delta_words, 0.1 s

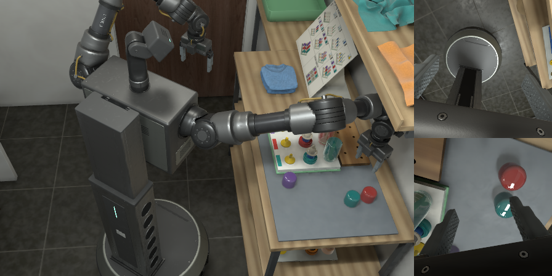R 607 1294 989, 0 100 1, 57 1 -82, 68. L -16 1172 1376, 0 100 0, 85 0 -52, 110. Base. Camera 1458, 2 76 64, 100 -2 0

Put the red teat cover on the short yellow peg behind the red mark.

R right 25 down 19 near 39 tipaway 0 L right 0 B500500500
